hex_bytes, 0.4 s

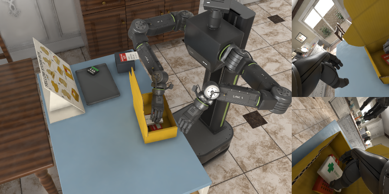R 39 1163 917, -29 95 -12, 19 -7 -98, 61, tips 12 2 104, 18 75 106, 3 76 106, -10 77 102, -23 76 91. L 164 1034 758, -9 99 -6, 78 10 61, 36, tips 12 -15 105, 18 -64 105, 3 -63 105, -10 -64 102, -23 -66 92. Base. Camera 2046, -1 74 67, 100 1 0

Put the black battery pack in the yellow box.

73856156D8678779943CA8008008008008008008008008008008008007F58147F28008008008008008008DA800800800800800800800800800800800800800800800800800800
